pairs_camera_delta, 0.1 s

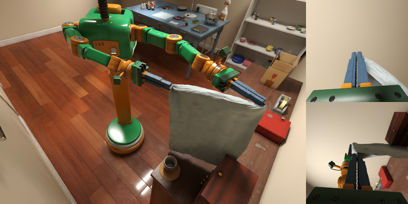R 49 -56 523, 85 40 -34, -4 69 72, 2. L 304 -6 439, 56 60 -56, -83 38 -42, 2. Camera 1554, 5 -69 -72

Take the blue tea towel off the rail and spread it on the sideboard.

R: position x=-2 y=+1 z=-1 rotation rx=+0.0 ry=+0.2 rz=+0.0 grip=-2 | L: position x=+1 y=+0 z=+0 rotation rx=-0.1 ry=-0.2 rz=-0.2 grip=-2
